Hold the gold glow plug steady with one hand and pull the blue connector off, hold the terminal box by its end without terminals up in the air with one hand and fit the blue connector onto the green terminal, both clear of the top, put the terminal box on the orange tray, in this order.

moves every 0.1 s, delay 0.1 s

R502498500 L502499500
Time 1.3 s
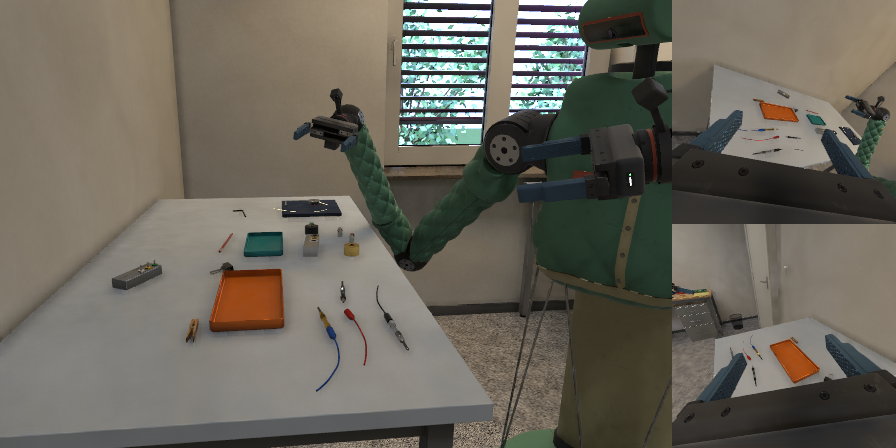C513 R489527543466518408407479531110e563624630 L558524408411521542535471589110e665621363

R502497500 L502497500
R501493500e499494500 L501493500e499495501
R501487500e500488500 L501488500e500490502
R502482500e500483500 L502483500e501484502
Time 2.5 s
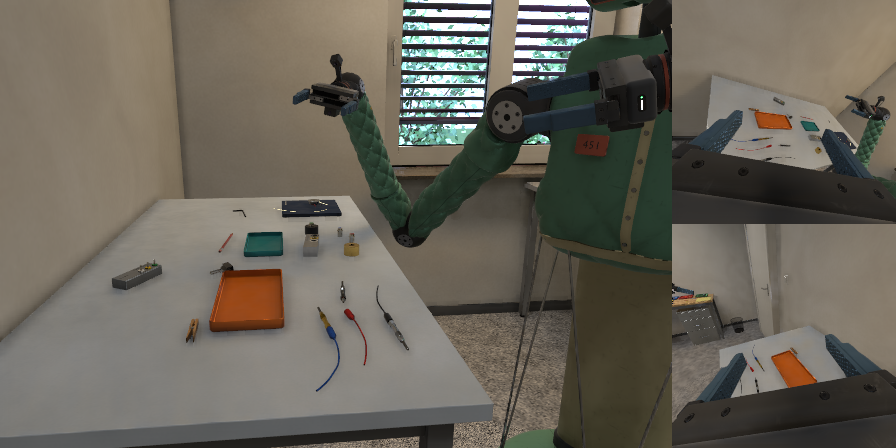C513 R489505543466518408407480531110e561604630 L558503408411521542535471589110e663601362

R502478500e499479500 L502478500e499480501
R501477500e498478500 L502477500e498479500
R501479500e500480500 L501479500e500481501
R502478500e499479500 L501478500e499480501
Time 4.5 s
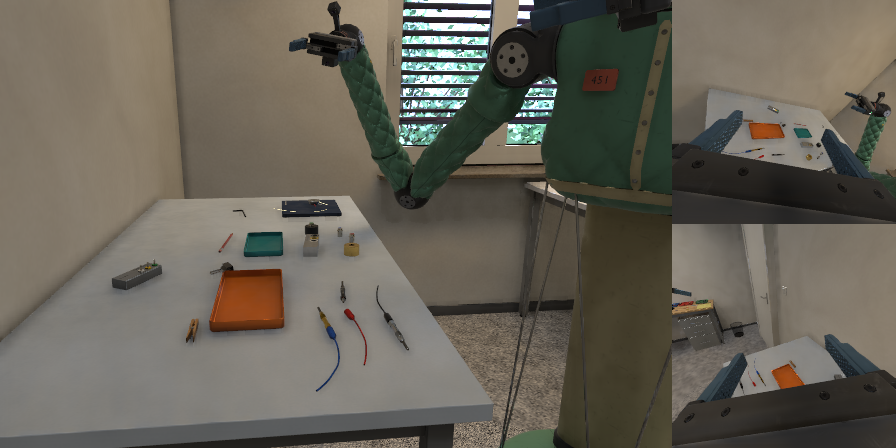C513 R486477540464519409407480532098e561573630 L556477409412522543537472589100e665572363

R468497464506506496460 L481530507495508499460
R469500460506506497469 L481531508494509499468
R472503459506506498500 L482530508494509498500
R476507457506505498500 L482531508494509498500e494504506
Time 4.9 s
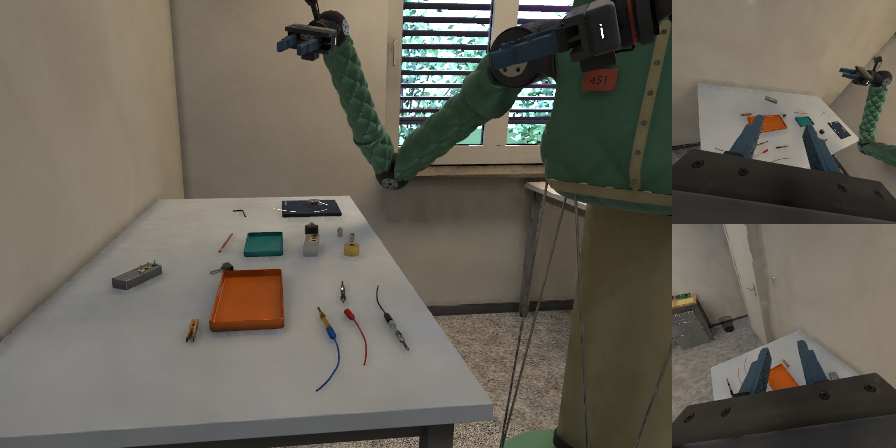C513 R472477525458529414409483538038e547558636 L547490412419527552547478585044e666575366

R479511457505504499500 L482530508494509498500e492504507
R482515456505502500500 L482531508494509498500e491502505
R486519456505501500500 L482530508494509499500e491501504
R490523457505500500500 L482530508494509499500e489501504
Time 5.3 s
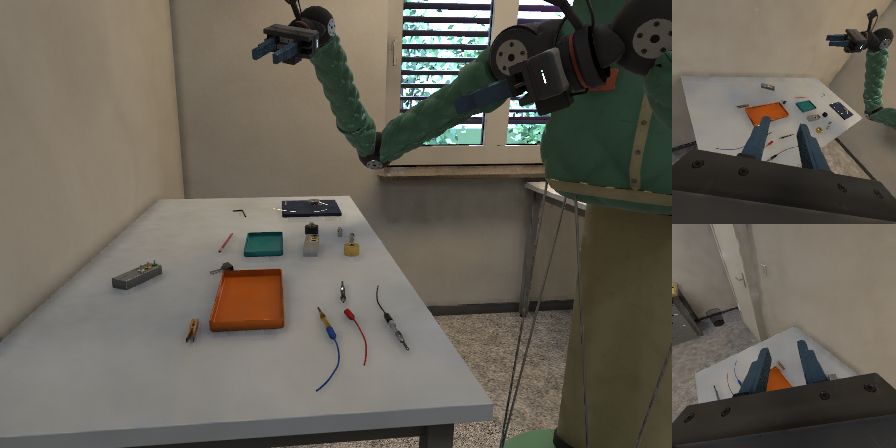C513 R462483506455537419411481541038e533542638 L538505416428535560558484580038e664576368

R493526458505499500500 L481531507494509498500e488499503
R497529459505498500500 L481531507494509498500e487498503
R500532460505496500500 L482530507493509498500e485498503
R503535463505495500500 L482530507493508499500
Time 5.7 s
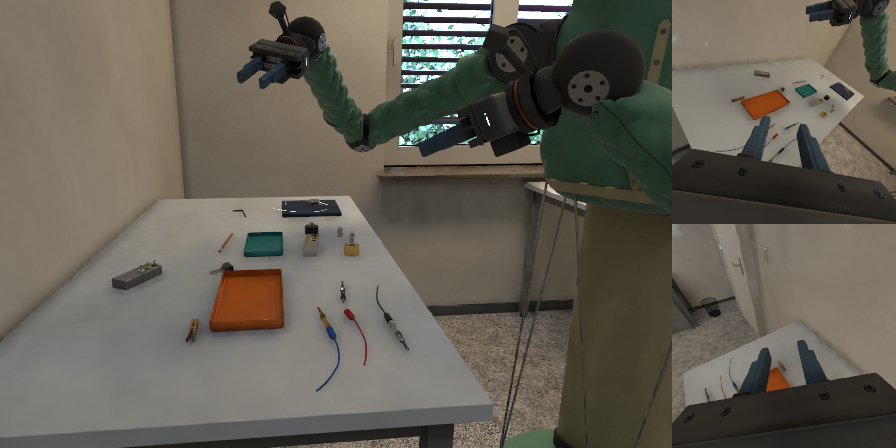C513 R458496487457543421410478537038e522528637 L529519419437542566569489572038e660576369

R506537465505494500500 L481531507494508499500
R510539467505494499500 L481532507494509498500
R512540469505493499500 L482530507494509498500
R515542471505492498500 L482530507494509498500
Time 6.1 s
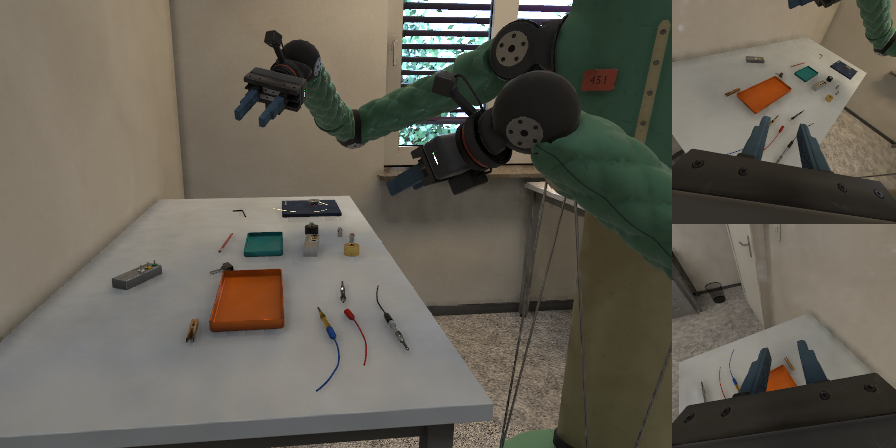C513 R460513472464550421407477528038e515525631 L520533423448550569578494563038e654576371

R517543475505491498500 L481531507494509498500
R520544479505491497500 L482530507494508499500e478497507
R522545482506491496500 L482530507493508499500e477497508
R524545485506491496500 L482531507493509498500
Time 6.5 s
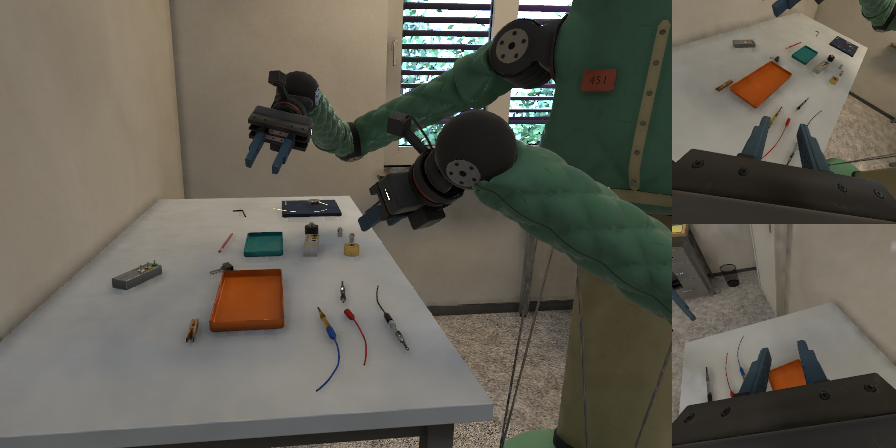C513 R467533461477557421403479514038e513534623 L512547426458557571585498552038e647574372

R525545488507490496500 L482531507494509498500
R527546491507490495500 L483532508494509499500
R528546495508490494500 L484533507493509499500
R530546499508489494500 L486533508493508498500
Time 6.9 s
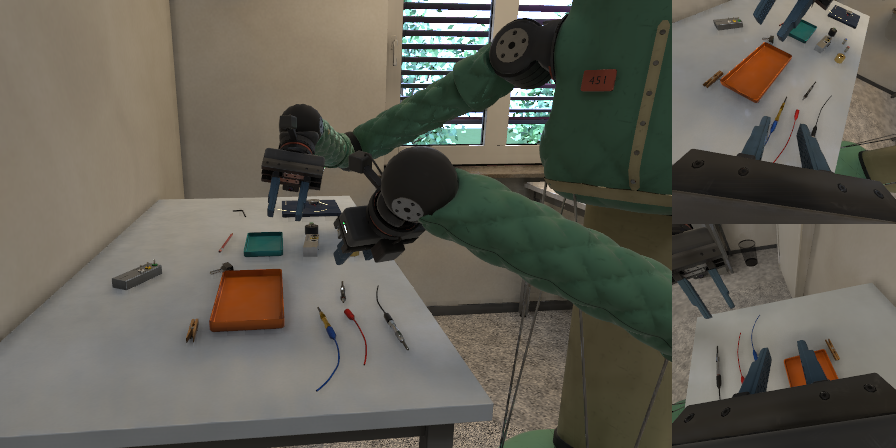C513 R477554457492566425401485498038e513540618 L503562429470565570592500540038e638572374

R529544502508489493500 L488533509494508498500e478496511
R529546503509490493500 L492534511494509499500e480498513
R527545502508491494500 L495535512494509499500e483499512
R519538498505494496500 L498528510495506499500
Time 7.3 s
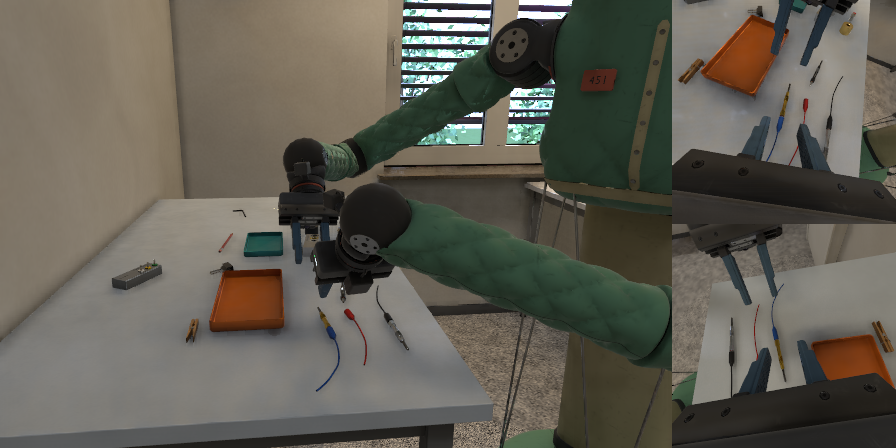C513 R489575457510575434402497481038e514545615 L498578434481572567596500527038e631570378

R509529494503498499500 L500521509497503499500
R505519493 L500514506
R503510496 L500508503
R502504499500500500500 L501502501
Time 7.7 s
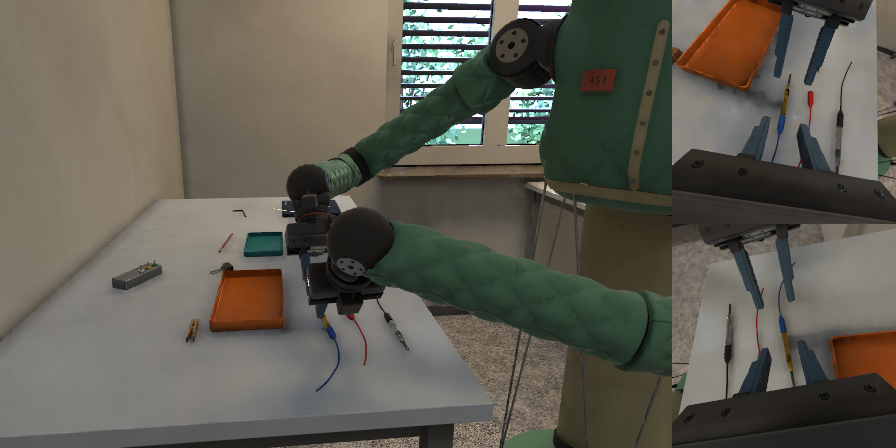C513 R493587455514577437403500478038e516551612 L497587437485574565597500523038e628571381

hold
hold
L501499500
hold
hold
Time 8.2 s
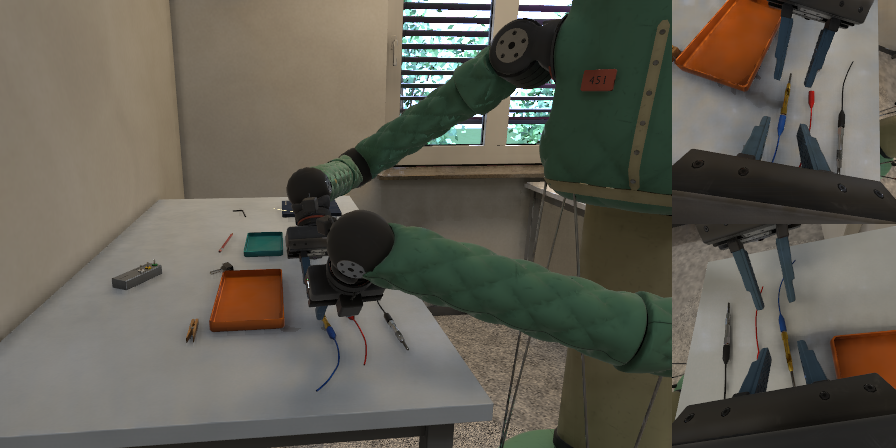C513 R493588455514577437403500477038e516551611 L497587437485574565597500523038e628571381

L502497500
R502497499 L503496500
hold
hold
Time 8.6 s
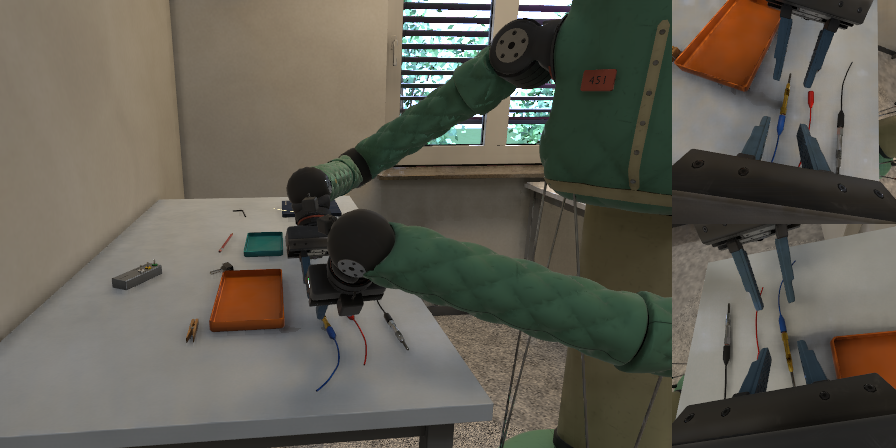C513 R493587454514577437403500477038e516551611 L497587437485574565597500523038e628571381

hold
R502504499500500500494 L501505503500501500494
R502510496 L500511505
R503516494 L499516507
R503519493 L499519508
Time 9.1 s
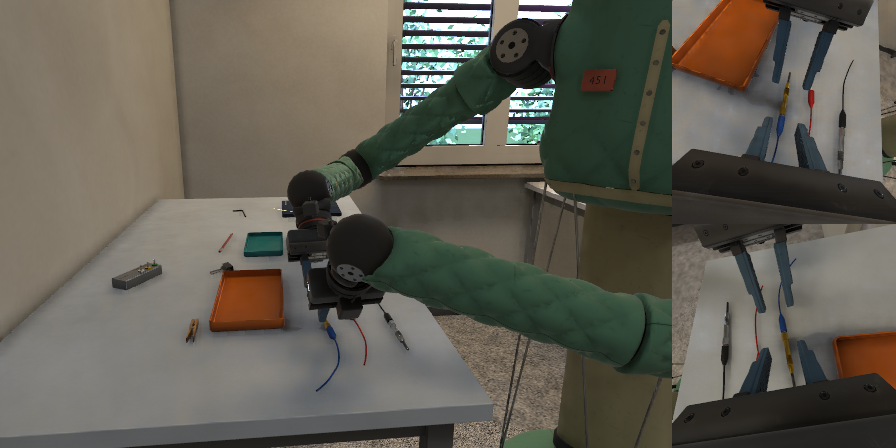C513 R494590454515577437403500477032e517553610 L497590438485574565598500522032e628572382

R502517494 L500517508
R502511496 L500511505
R502504498 L500504502
L501500501
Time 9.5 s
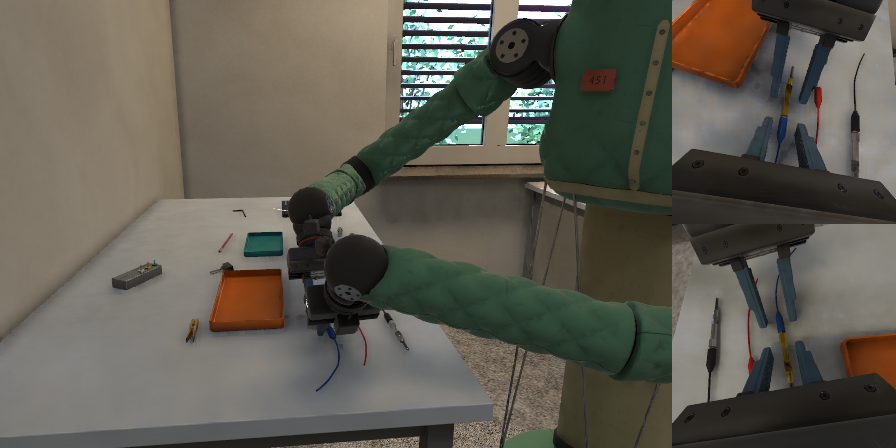C513 R494597451515577437403500477032e518557608 L497597441485574565598500522032e628574384

hold
R501499500500500500468 L501499500500500500468
hold
hold
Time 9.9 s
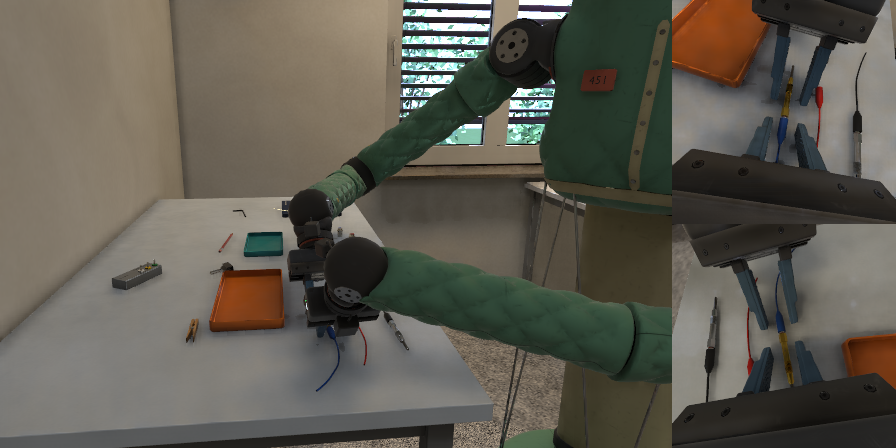C513 R494598451515577437403500477028e518557607 L496598441485574565598500522032e628574384

L502498500
hold
hold
hold
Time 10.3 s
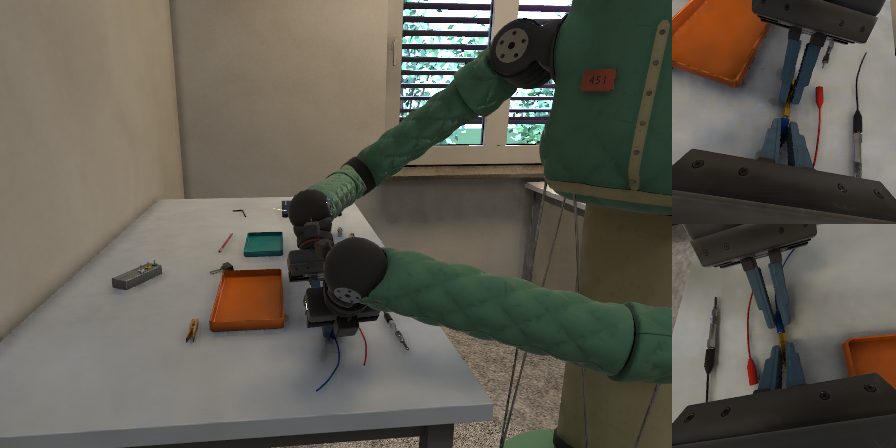C513 R494598451515576437403500477007e518557607 L496598442485574565598500522011e628574384

hold
L502498497
L503498494e498501502
R501498501 L504498489e499500501
R500498502501500501500 L504498486
L505498481
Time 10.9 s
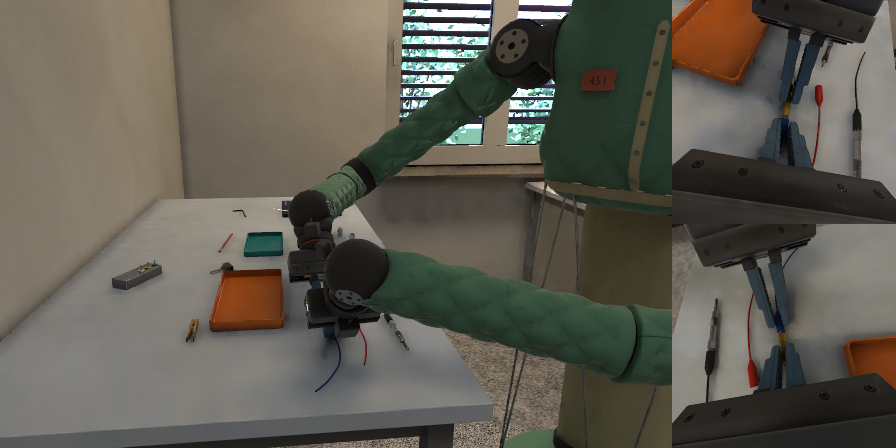C513 R495598450515576437403500477007e519558607 L497598441485574566598500522011e629575385

L506498480498499500500
L504498489
L502499497
hold
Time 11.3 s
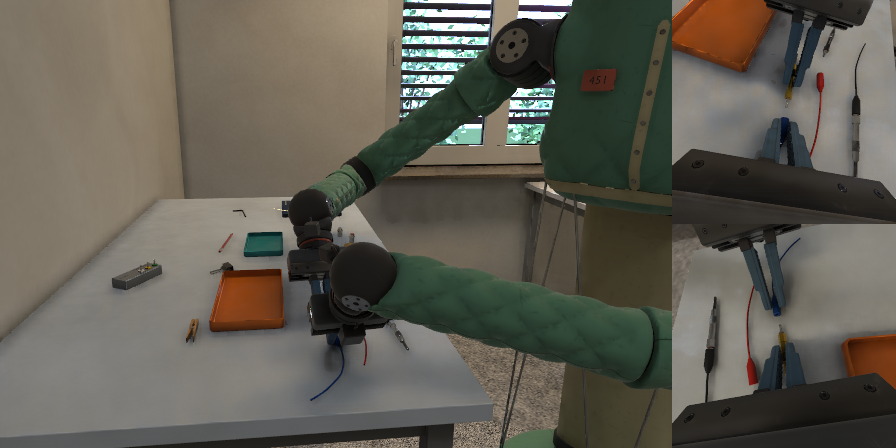C513 R494598451514577438403500477007e518557607 L498597434485574565597500523010e631574382

hold
R502498500500500500515
hold
hold
hold
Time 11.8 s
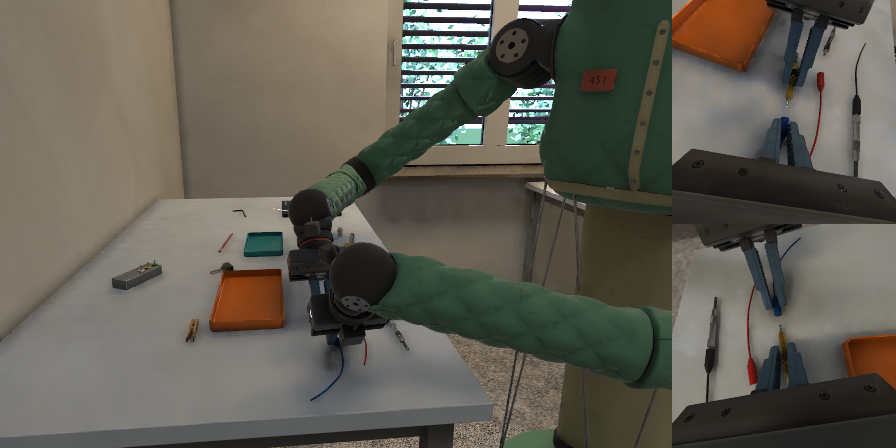C513 R494598451515577438403500477021e518557607 L498598434485574565597500523010e631574382

R500492502501501500505 L501493499
R497480505503503501500 L502482498
R495472506503507501500 L502472497501499499500
R496471505503513500500 L502467497502496496500
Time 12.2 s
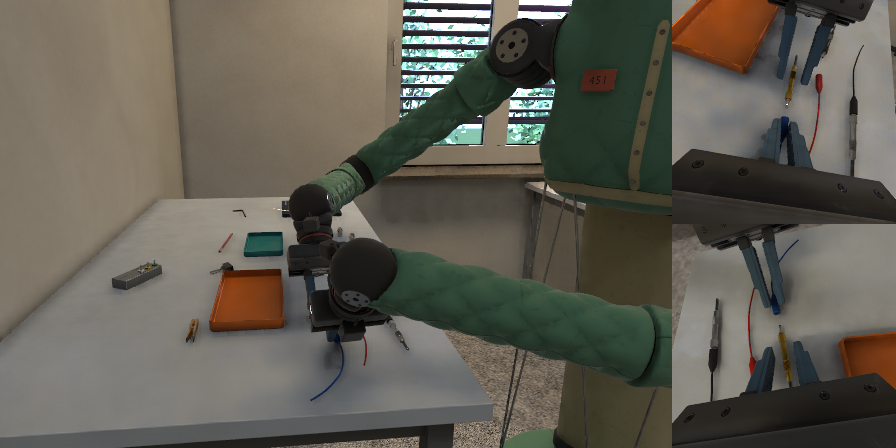C513 R493594452513578439402500479027e517555608 L498595434485575565597500523010e631573381

R493474507504519499540e500501499 L502468497503491493500
R487473509505525499540 L501473497505486489500
R480475510505529498520 L501478498507483486500e493500505
R474479512505530498500 L500481498507483485500e493501506
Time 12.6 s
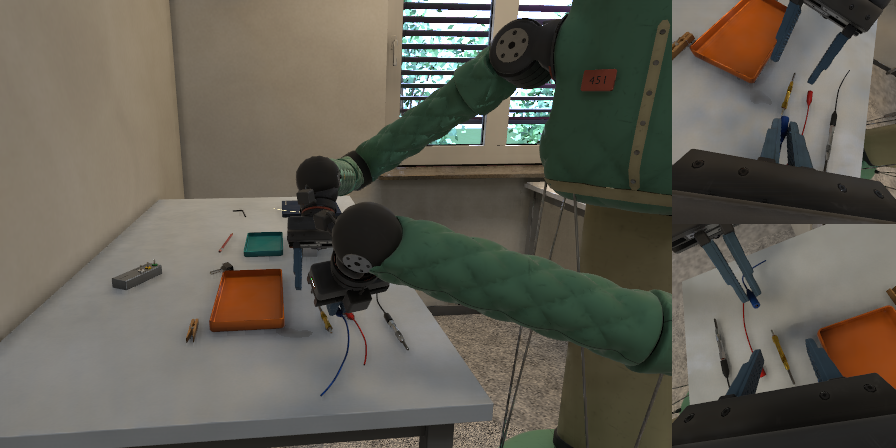C513 R490584455501581441400501501059e516553609 L498583432484574566594492532010e630570378

R471486513505530498500 L499485498506483486500e494500505
R468490514506530497500 L498486498506482486500e494500505
R468495514506529497500 L498487498506482486500
R467497514506530497500 L498487498507482486500
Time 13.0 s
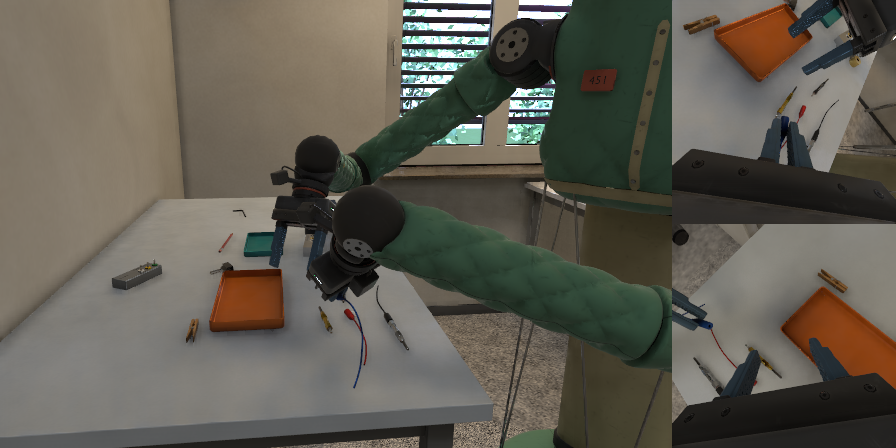C513 R476576461477586454413503549068e516555606 L497575431482570569576466555010e629570380

R467498514505530496500 L497487497507483486500
R468499514505530496500 L497488497507483486500
R469500514505529495500 L496489497506483486500
R470500513505529495500 L496489497506482486500
